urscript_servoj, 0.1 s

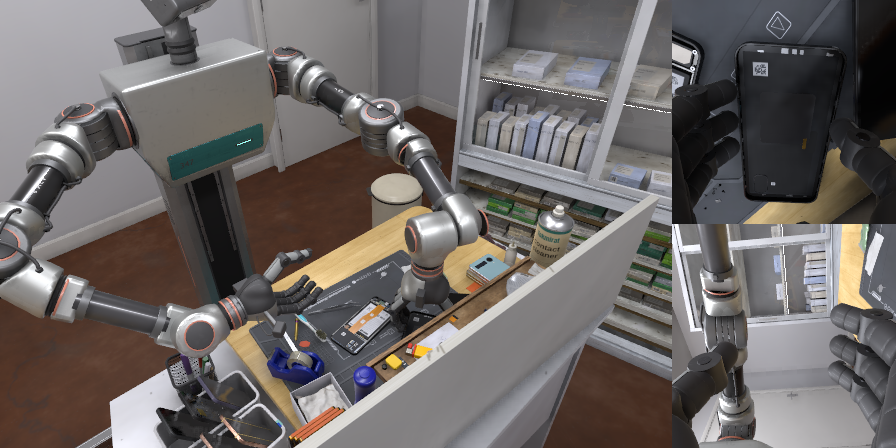R joints 85 44 -122 99 34 44 -144, 571 -49 175, 1 100 0, -1 0 -100, 65, tips 0 -42 145, 23 40 147, 0 40 147, -23 40 147. L joints 84 6 -102 28 -82 79 52, 730 117 38, 0 0 -100, 86 50 0, 64, tips 0 42 145, 23 -40 147, 0 -40 147, -23 -40 147. Torso joints 654. Base. Camera 1155 -382 792, -65 46 -60, 61 79 -6
servoj([1.4845, 0.7596, -2.1379, 1.7275, 0.5915, 0.7742, -2.5107]) # right
rq_move(124) # right
set_thumb([0.000, -0.042, 0.145]) # right
set_index([0.023, 0.040, 0.147]) # right
set_middle([0.000, 0.040, 0.147]) # right
set_ring([-0.023, 0.040, 0.147]) # right
servoj([1.4701, 0.1030, -1.7753, 0.4846, -1.4239, 1.3857, 0.9060]) # left
rq_move(125) # left
set_thumb([0.000, 0.042, 0.145]) # left
set_index([0.023, -0.040, 0.147]) # left
set_middle([0.000, -0.040, 0.147]) # left
set_ring([-0.023, -0.040, 0.147]) # left
set_torso([0.654])
set_base([0.000, 0.000, 0.0000])

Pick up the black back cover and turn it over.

rq_move(125) # right
set_thumb([0.000, -0.041, 0.145]) # right
set_index([0.023, 0.039, 0.147]) # right
set_middle([0.000, 0.040, 0.146]) # right
servoj([1.4647, 0.0995, -1.7758, 0.4767, -1.4243, 1.3819, 0.9106]) # left
rq_move(124) # left
set_index([0.023, -0.041, 0.147]) # left
set_middle([0.000, -0.041, 0.147]) # left
set_ring([-0.023, -0.041, 0.147]) # left
